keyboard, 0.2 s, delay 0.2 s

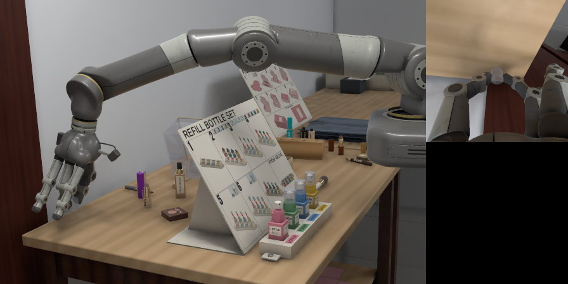R -360 472 1417, -23 97 4, -36 -5 -93, 19, tips 0 -22 175, 30 108 170, 0 21 177, -30 103 174. Base. Camera 543, -1 24 97, 100 3 0

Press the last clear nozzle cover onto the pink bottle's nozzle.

> d1 r44 s1 q1 x15
